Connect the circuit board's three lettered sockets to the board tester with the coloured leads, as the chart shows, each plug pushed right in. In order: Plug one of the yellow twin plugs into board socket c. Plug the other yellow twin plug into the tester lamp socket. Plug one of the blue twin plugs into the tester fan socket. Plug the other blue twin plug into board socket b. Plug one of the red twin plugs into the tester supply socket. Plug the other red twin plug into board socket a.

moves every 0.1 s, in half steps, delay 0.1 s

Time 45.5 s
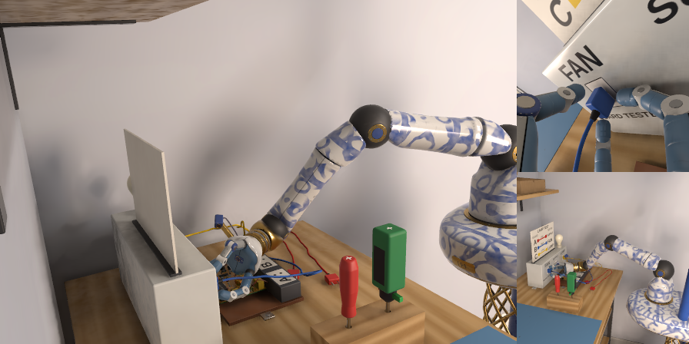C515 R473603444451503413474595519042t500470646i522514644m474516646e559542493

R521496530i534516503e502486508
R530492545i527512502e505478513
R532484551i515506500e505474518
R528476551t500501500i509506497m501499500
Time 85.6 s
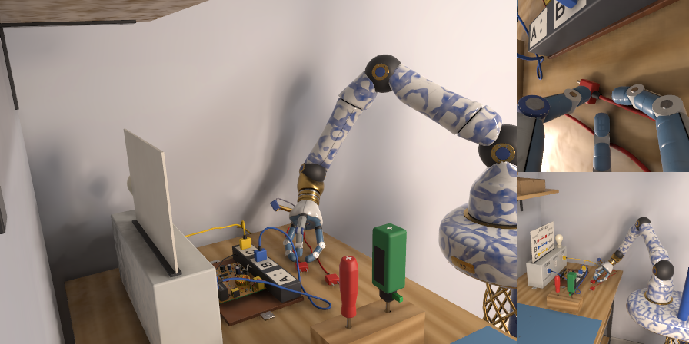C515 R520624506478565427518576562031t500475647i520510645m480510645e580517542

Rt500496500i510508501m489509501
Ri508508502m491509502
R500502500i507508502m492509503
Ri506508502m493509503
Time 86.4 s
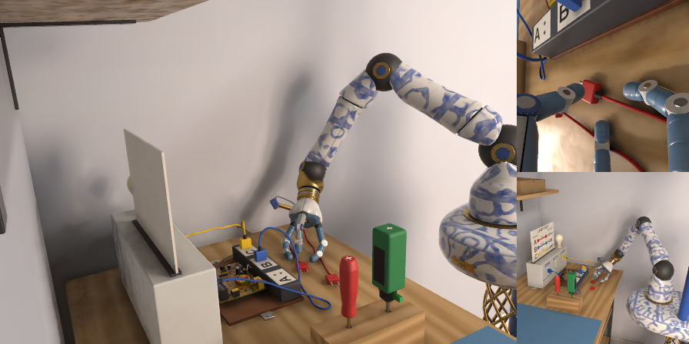C515 R520622507478565427518576562051t500469647i530519647m470518647e581516541

R502480504i500503501m498505501
R500476504500498500500i496496500m502498500
R502478508498494501500i495494499m505494499
R503478510496492502500m505494499
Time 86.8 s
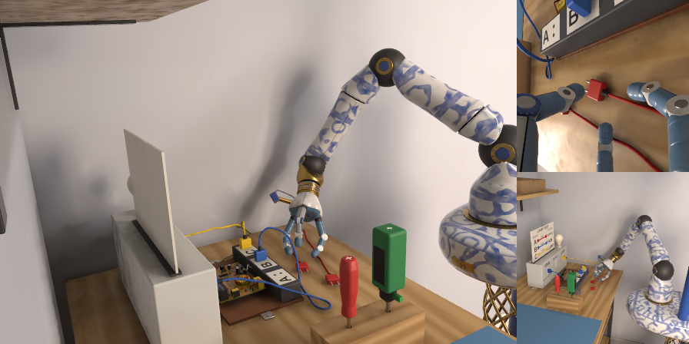C515 R521618508479565427518576562052t500469647i529519648m470521648e582514541

R502480512496492502500i498497499m503496499
R502484512496492502500
R502492508497494499500
R500496504
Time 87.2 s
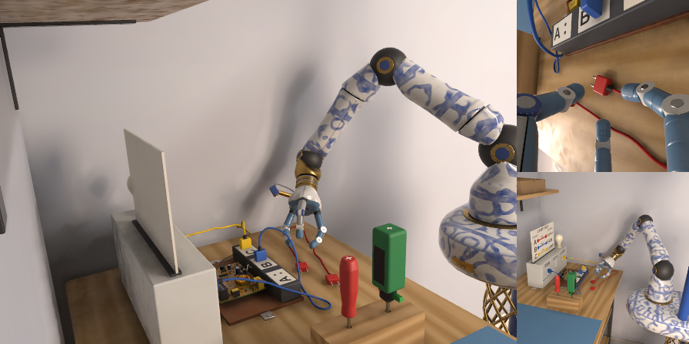C515 R521614510482563424513578561046t500469647i527515647m473516647e583513541

hold
R500500500
R499502498500498500500
R499506489500492500500
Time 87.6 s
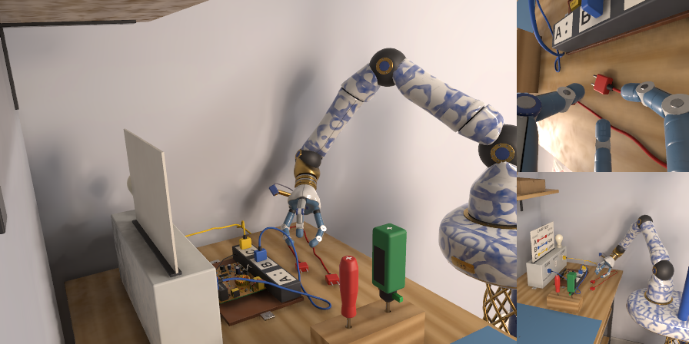C515 R521614510484563424513578561045t500469647i526515647m473516647e583514542

R497510479500482500500
R494516469500472500500
R493520463500468500500
R492522461500466500500
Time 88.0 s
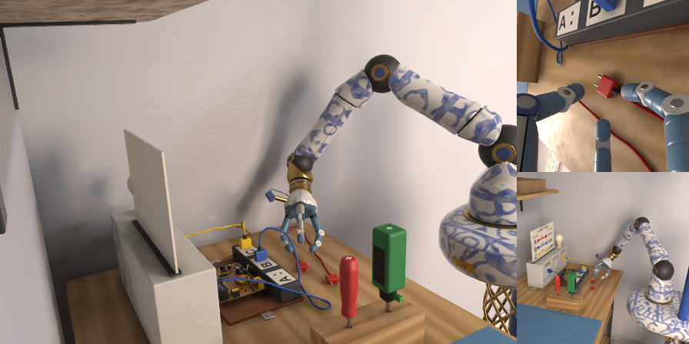C515 R521617504497563422502578563045t500469647i527515647m473516647e577519539

R493520463498468501500
R495520471498476501500
R499518478500486500500
R501518486500494500500
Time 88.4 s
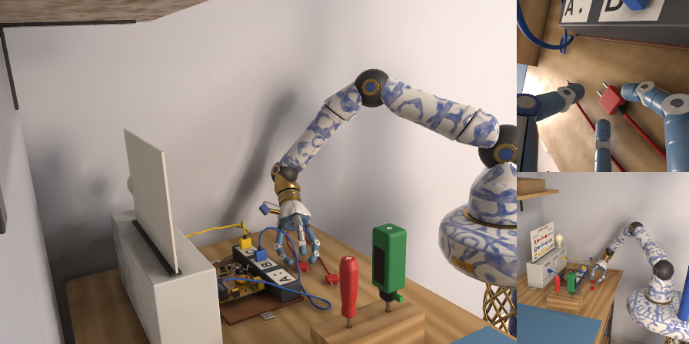C515 R520621499511562422491578561045t500469647i527515647m473516647e572526536

R500520488
hold
R500508496i500502501
Rt500506500i496500501m505501501
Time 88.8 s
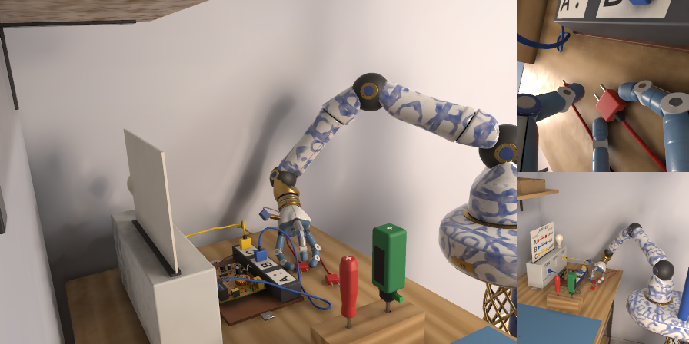C515 R520623497512562423490578561042t500469647i526512646m474511646e570528535

Rt500511500i492498501
Rt500505500i496500501
Rt500505499i495500500m505501500
Ri497501499
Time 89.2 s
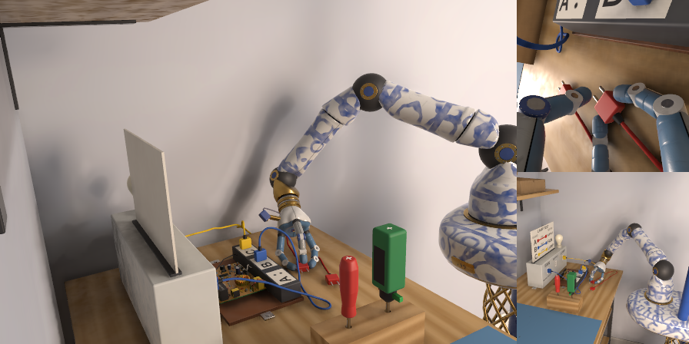C515 R520624497512562423490578561029t500478646i521509646m479508646e570528535

Rt500507498i491497497m509499497
Rt500511495i484494493m516495493
Rt500512494i482492491m518494491
Rt500507497i484494492m516495493
Rt500501500i486497494m514497494
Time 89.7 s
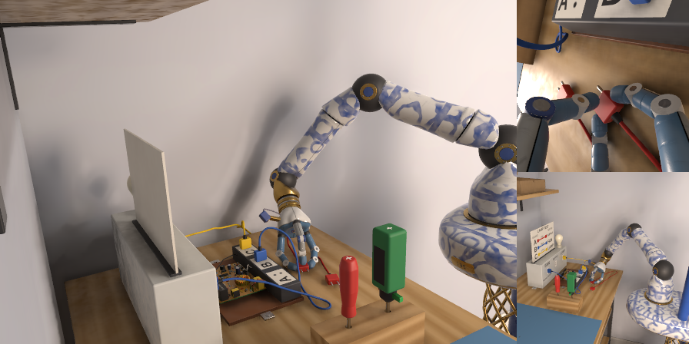C515 R520624497512562423490578561018t500489642i519506645m480506645e570528535

R501498502i484497493m516497493
R500494500t500504498i479494490m521494490
R500488500t500509494i473491484m527491484
R500480500t500510494i472491483m528491484
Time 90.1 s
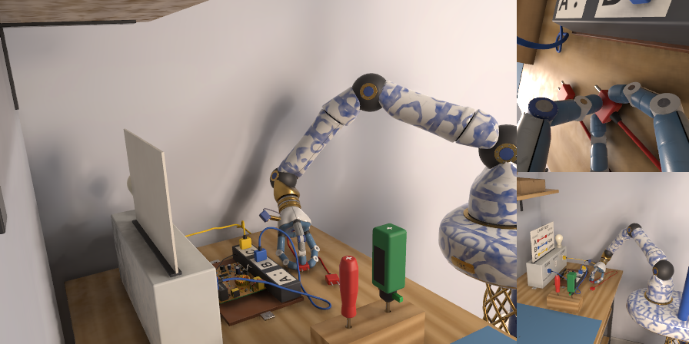C515 R520623497512562423490578561016t500492641i519504645m480504645e570527535

R500474500t500508495m528491483
R500466500i471491482
R500464500m529492483
R500462500t500506497
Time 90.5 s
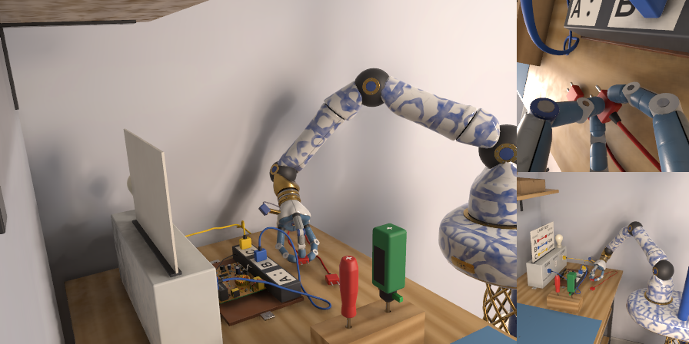C515 R520619497512562423490578561014t500494640i518504645m481504644e572524535

R500472500
R500486500
hold
hold
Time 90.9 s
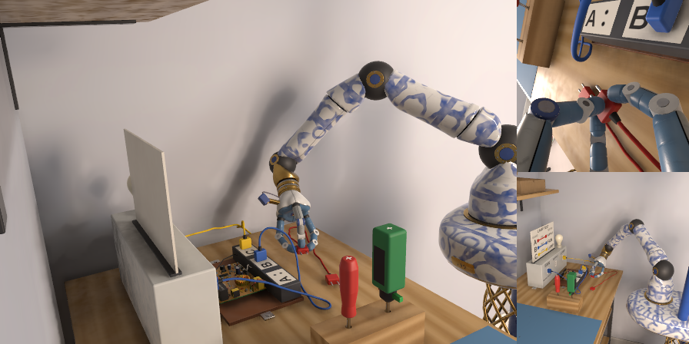C515 R520613497512562423490578561014t500494640i518504645m481504644e573521534

R509476511506494499500
R517452523514490497500i471492482
R523434529524492494500
R521428530529496491500
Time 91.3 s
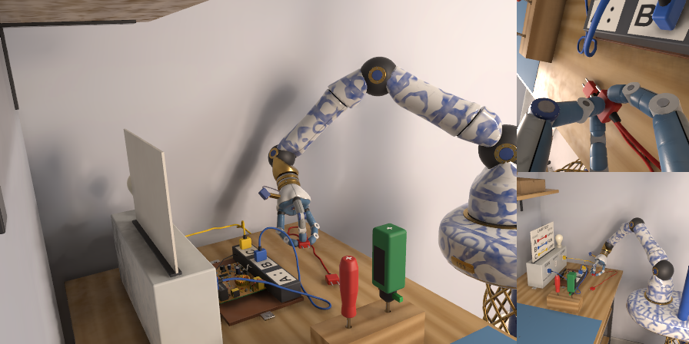C515 R523607500516567428489574566014t500494640i518504645m481504644e577514531

R511426517531506494500i470492482m530493483
R499430503531516499500t500505497
R491438491526522506500m530493482
R482446485523526512500
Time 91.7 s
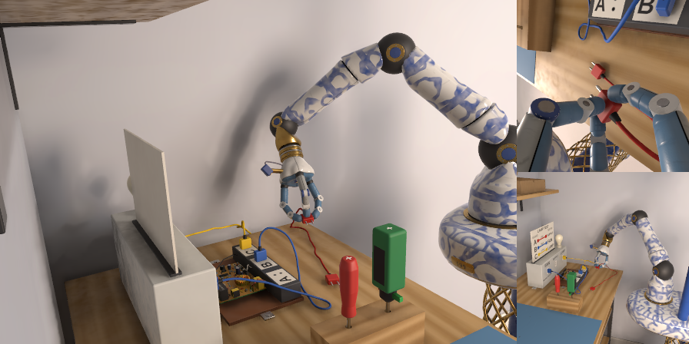C515 R524594503514580441495560580014t500494640i518504645m481504644e583503524

R478454480519528517500
R475460475515528519500i470492481
R474466473514528522500
R471472473513526523500
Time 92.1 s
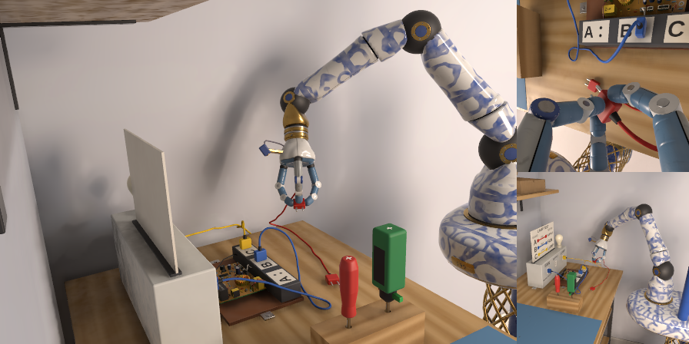C515 R519585500494588452505548587014t500494640i518504645m481504644e594493515

R471474473512526525500i470493481
R468478472510526526500
R470482471509524529500m531494482
R468484472510522531500
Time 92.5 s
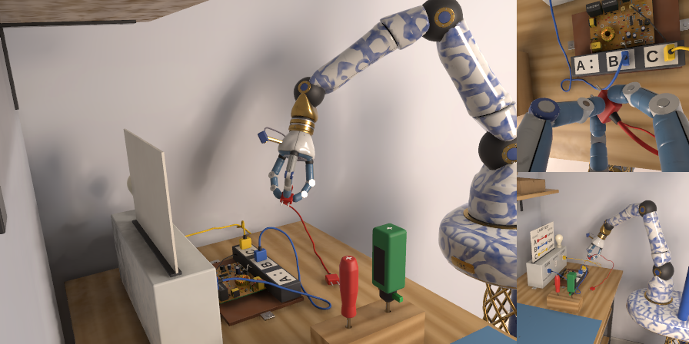C515 R512579494471588463514542589014t500494640i518504644m481504644e602487509

R468488472510522531500t500504498i469493481
R467492470510520531500
R466496471511518533500
R466498471511518533500
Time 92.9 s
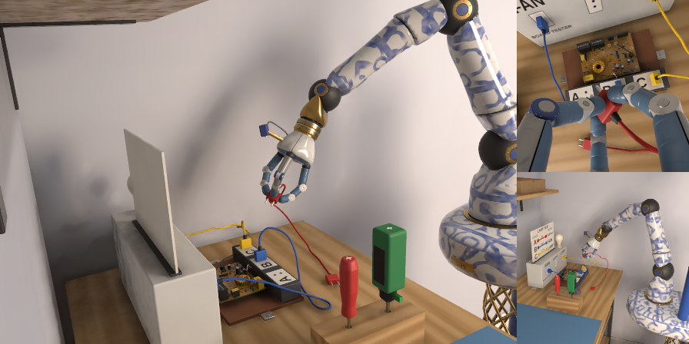C515 R504577488444580477519540590014t500494640i518504645m481505644e608484504

R467502473511518533500
R465506474512516534500m531493481
R463510475514514533500e471516473
R463512475516514532500e464520463
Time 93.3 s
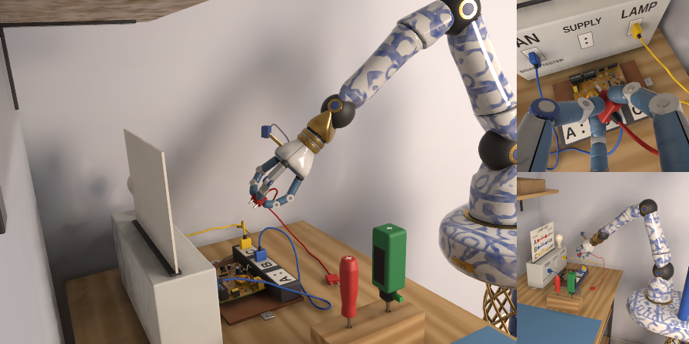C515 R497577483427568489521538590014t500494640i518504645m481505644e606485501

R464516472517512534500t500503498e455528463
R462522477517512534500i468493480
R461526478518510533500
R461530478520510532500t500503499
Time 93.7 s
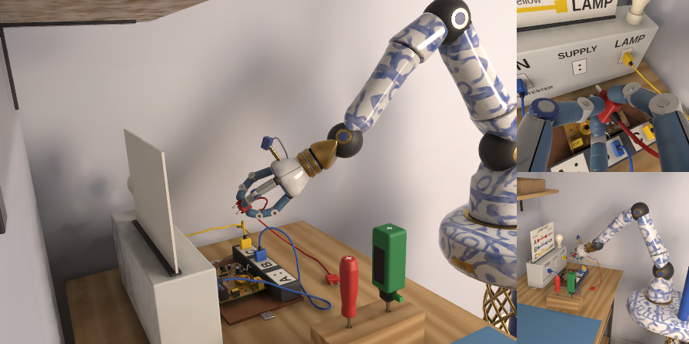C515 R487579478412546504521532592014t500494640i518504644m481504644e594493492

R460536481523508533500
R459540484525506532500
R460546486525506529500m532494481
R458552486526506527500
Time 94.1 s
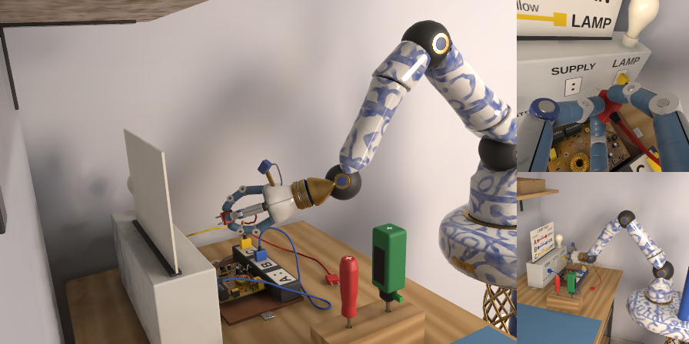C515 R479585475405527513520523595014t500494640i518504644m481504644e584503484

R457562489530504525500
R458568491530504522500
R464562493523504517500
R472550490515504510500
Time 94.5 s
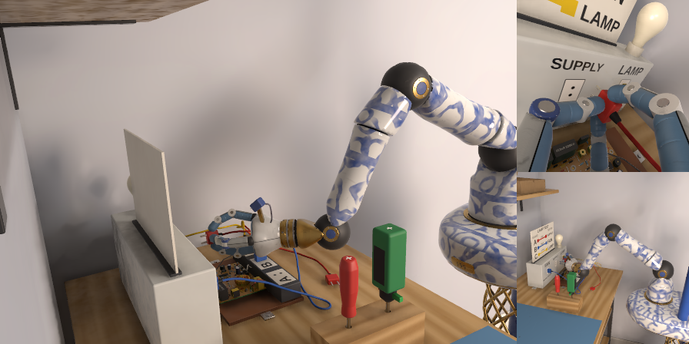C515 R469597472402504521521506598014t500494640i518504644m481505644e570528473

R485530497t500502499m532493480
R495512498
hold
Ri467494479
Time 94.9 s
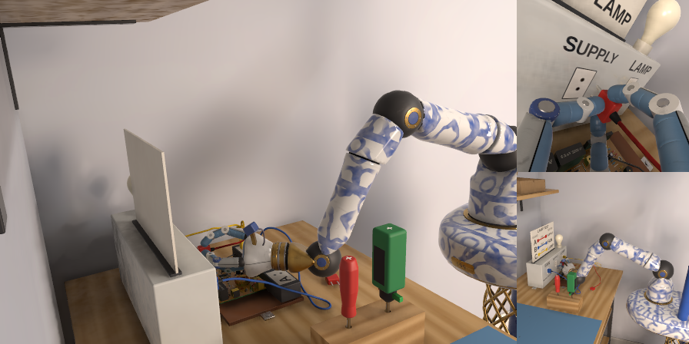C515 R466602471402500522522503597014t500493640i518504644m481504644e568533472

hold
R495506496500498500500m532494480
R490510490500496500500
R487510489500496500500i468494480
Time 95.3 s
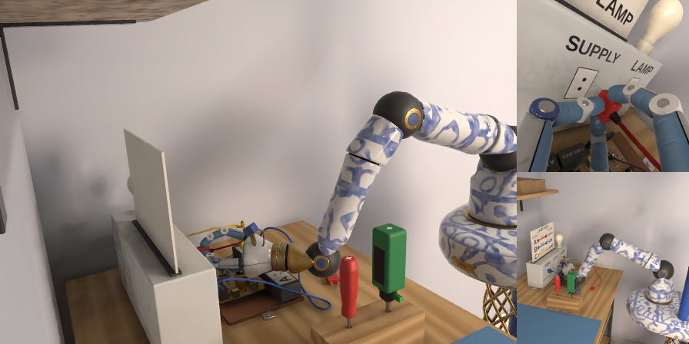C515 R466603471402500521521503598014t500494640i518504644m481505644e568534472

R488506491
R487504493500498500500
R486502492i467494479
R484500493t500501499
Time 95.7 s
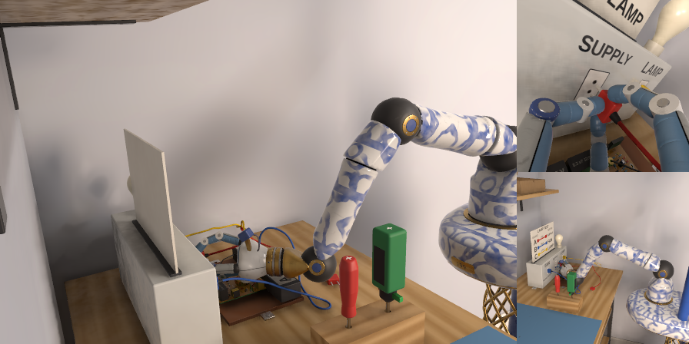C515 R462605468402500519519502598014t500494640i518504644m481505644e567537471

R486498492t500501500
Ri468494480m531494481
hold
hold
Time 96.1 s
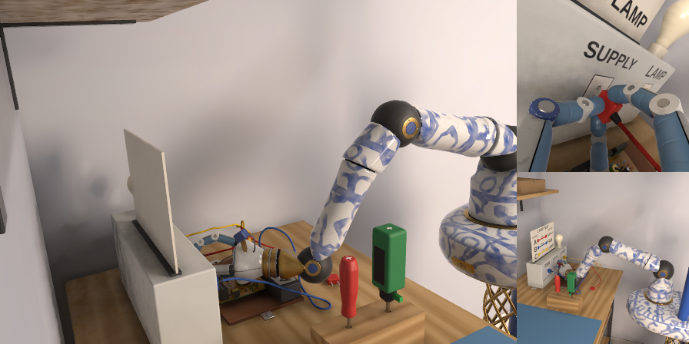C515 R461604468402500520520503598014t500494640i518504644m481505644e567538471

Rm532494481
R493502499
R489502497
R484500495
R483502494
R480502493
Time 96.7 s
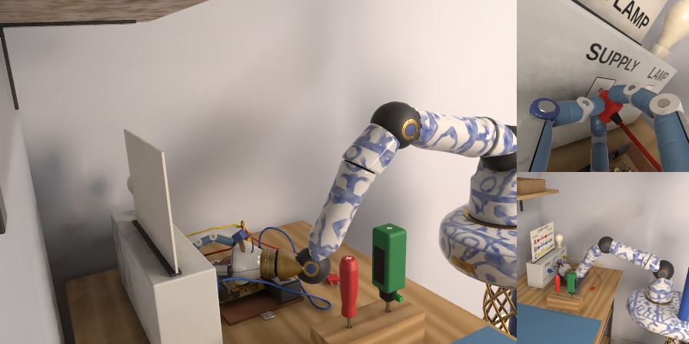C515 R460604467402500520520503598014t500494640i518505644m481505644e566539471

R477500495t500499501m531494481
R477500496t500507495i472489483m527489483
Rm526489484
hold
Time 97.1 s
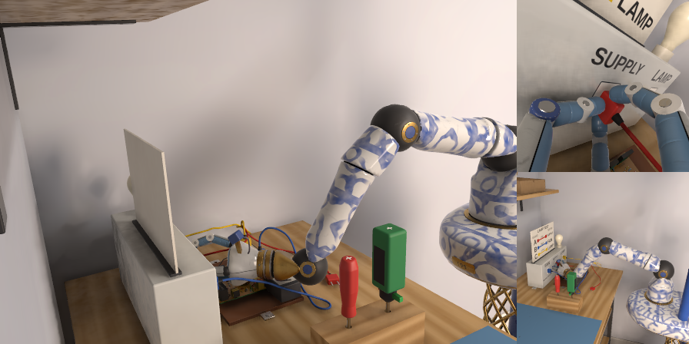C515 R458604466402500520520502598014t500495639i519505644m482506644e566540471

Rt500506496
hold
Rt500503498i485494493m514494493
Rt500501500i499500500m501500500
Rt500499500i501500500m499500500
Rt500498501i501501500m499500500
Rt500496501i501501500m499500500
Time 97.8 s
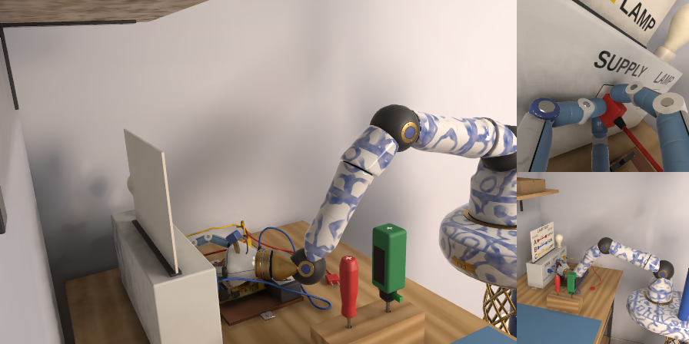C515 R457604466402500519519502598016t500495638i520506644m480507644e566540471

Rt500495502i502501501m498500500
R492502502t500481506i507506502m493506501
Rt500474508i508509502m491509502
Rt500468510i506509502m489511503
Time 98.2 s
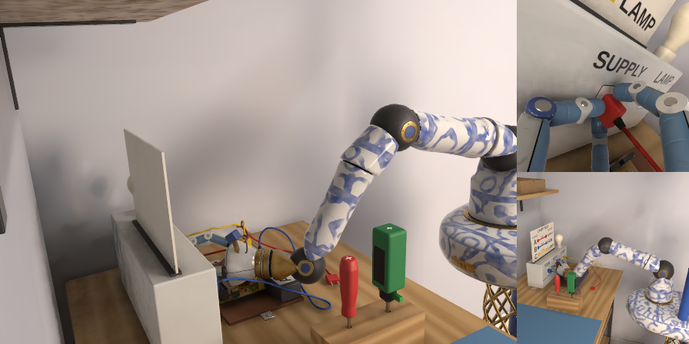C515 R457604466402501520520502598021t500493637i524509645m479507644e566540471

Rt500464511i501504501m488512502
Rt500461511i498501501m488510502
Rt500459511i498499500m487508501
Rt500456511m487507501
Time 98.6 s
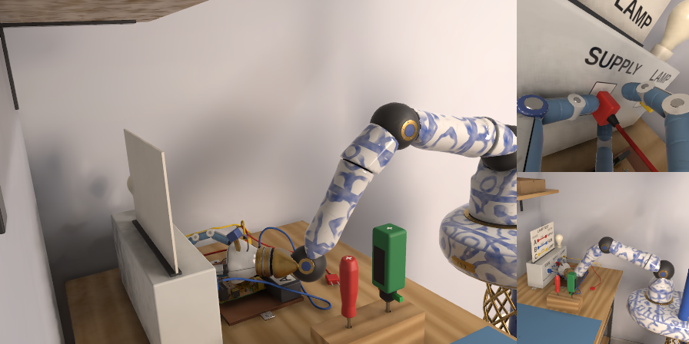C515 R458604468402501520520502598033t500486638i527515647m476517647e566539472

R491504491t500453510m487506500
R492504490t500450509m487504500
R492504490t500451507
R499504489t500452506m491500500
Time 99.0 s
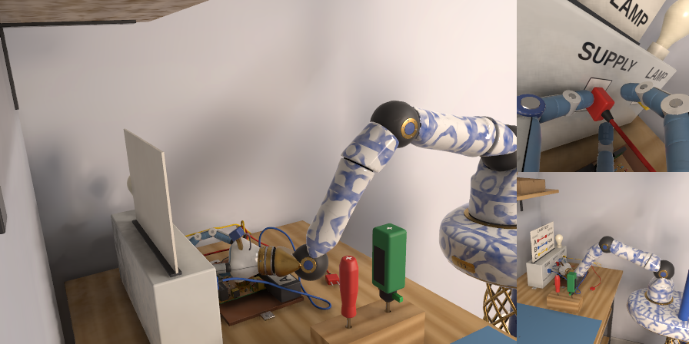C515 R459604469402501520520502598044t500478643i526515647m469522647e566538472

R508504489m493498500
R522502486m497497500
R540498485t500463503m499496500
R551490485t500470501m501495500
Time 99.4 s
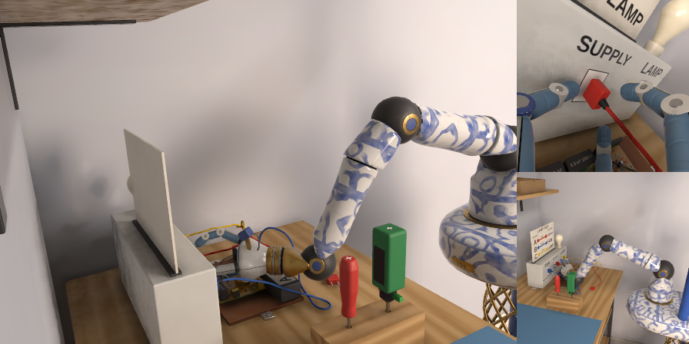C515 R466604468402500519519502598062t500454649i526515647m465520647e568535471

R556482485t500483500m503495500
R549474494494502497500t500500501m508497500
R540468503484500488500t500526500m508498500
R529462511478498480500t500530498
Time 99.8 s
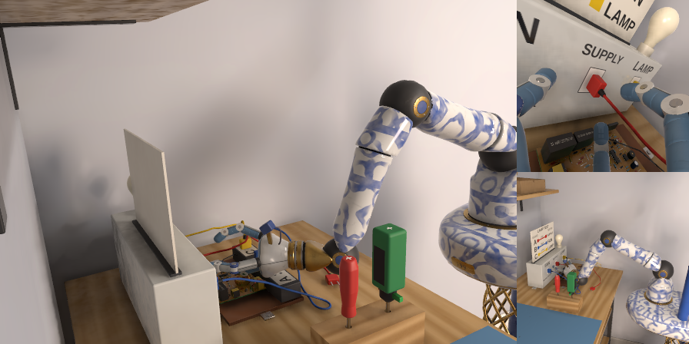C515 R475600466402503518518505598067t500440649i526515647m469516647e571528470

R521458518470496475500t500524497m503499500
R517456518467496473500t500511498
R514454517467496470500
R513454516467496470500
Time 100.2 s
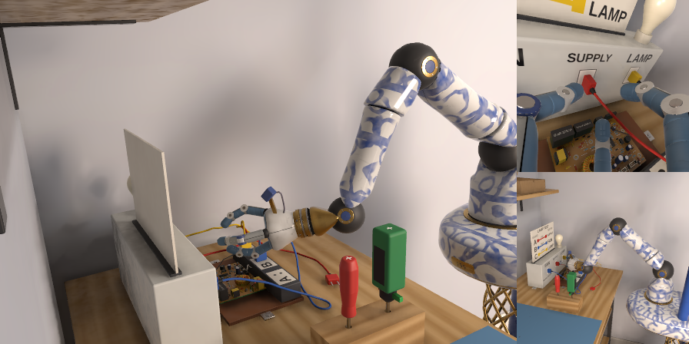C515 R480591470404527512519524595045t500469647i526515647m474515647e580507482

R515456515467494470500
R517458514469494469500
R519458510471494468500
R522458506471492468500
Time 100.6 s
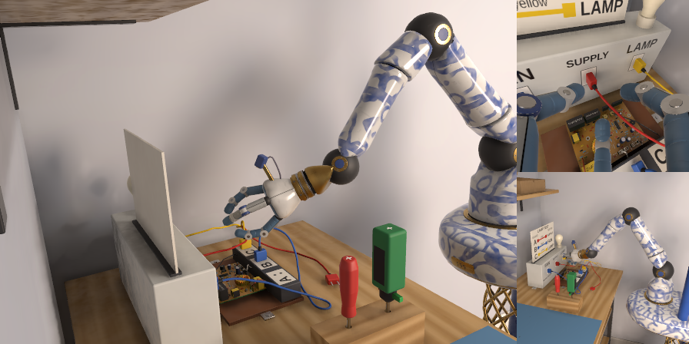C515 R483584472411546502522539590045t500469647i526515647m474515647e589497491

R525460504472490470500
R533464502475488471500
R539470501476486470500
R547478499477484471500
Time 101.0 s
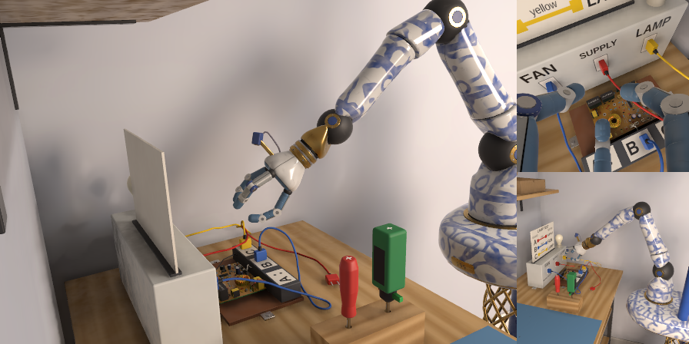C515 R492576472425564483526551582045t500469647i526515647m474515647e602487500

R556488499478482473500
R567502502481478474500
R575518504483472477500
R577536512483468482500
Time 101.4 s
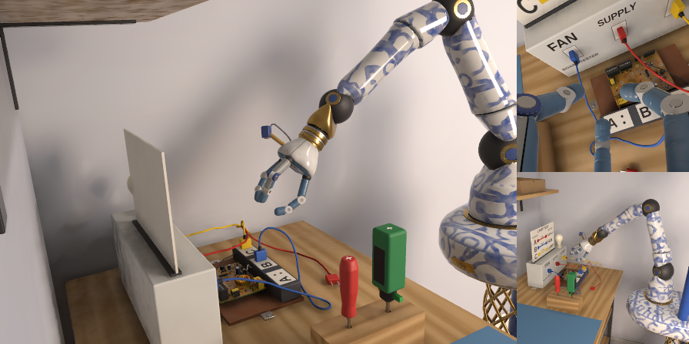C515 R506576472442573464523557578044t500469647i526515647m474515647e608485511

R579550523481468486500
R576560534482468487500
R573568542482468487500
R566576548481470486500
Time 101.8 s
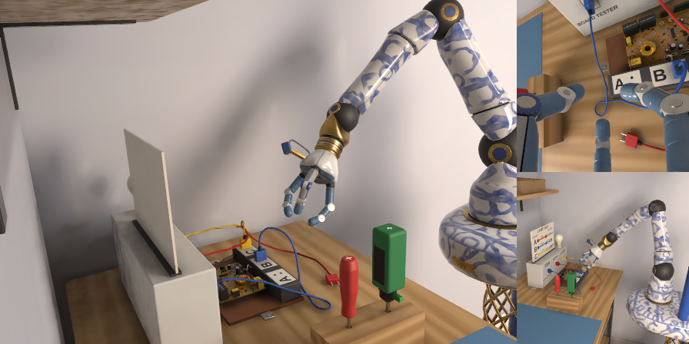C515 R521586476457572446513564575044t500470647i526515647m474515647e608487523

R556582556481472486500
R546584559481474483500
R540586560482474480500
R532584549485478481500
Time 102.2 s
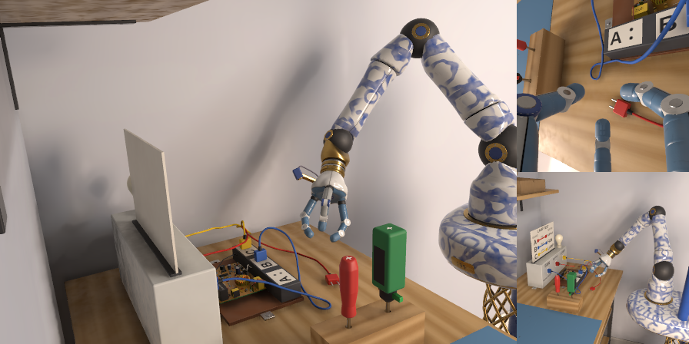C515 R534604488479566428506575566044t500470647i526515647m474515647e599501544

R519572531489484483500
R509548513494490489500
R504522503
hold
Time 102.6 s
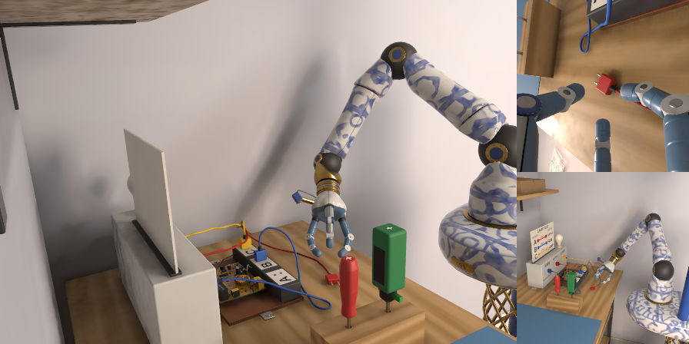C515 R537614492491562422507578562044t500470647i526515647m474515647e592510549

R500500500500500500500
hold
hold
R499510482
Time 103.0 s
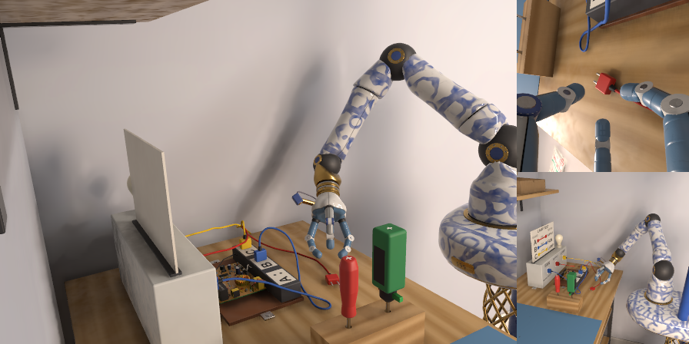C515 R537614492491562422507578562044t500470647i526515647m474515647e592511549

R499520464
R497526454501498497500
R497526454
R499524464
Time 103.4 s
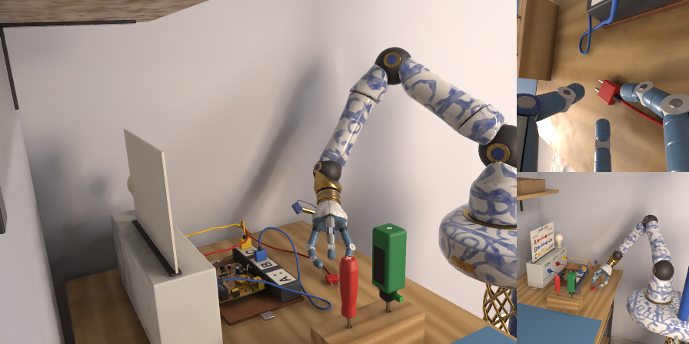C515 R537619485492563422507578562044t500470647i526515647m474515647e588513548

R501522477
R501520486
R499518489
R497512495i500501500
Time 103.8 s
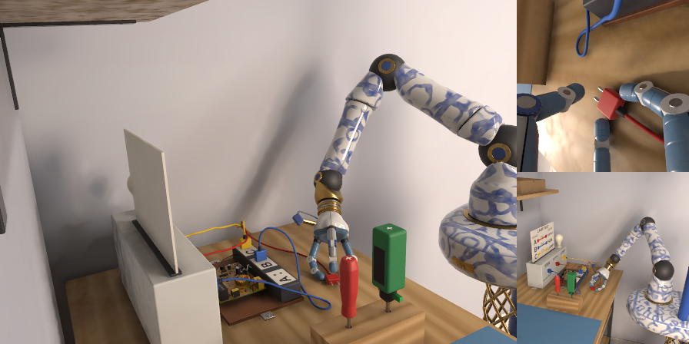C515 R536623480492563422507578562042t500470647i525512646m474512646e584518548

Rt500503500i498502501m503502501
Rt500506500i496501501m505502501
Rm505502501
R501504497t500506500i496501501m506502501
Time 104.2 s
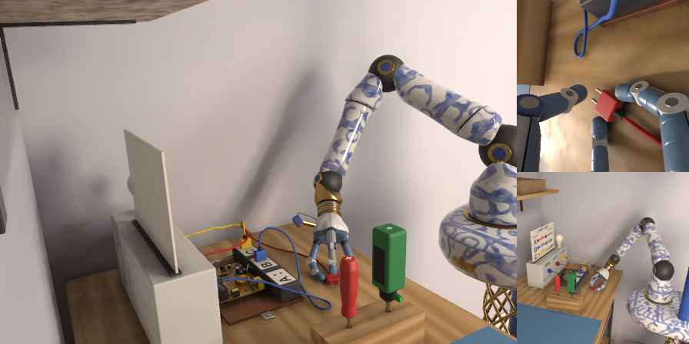C515 R536624480492563423507578562035t500474647i523509646m476509646e584518548

Rt500505500i496501501m505502501
Rt500502500i499503501m502503501
Rt500504498i494500498m507500498
Rt500508496i488497495m513497494
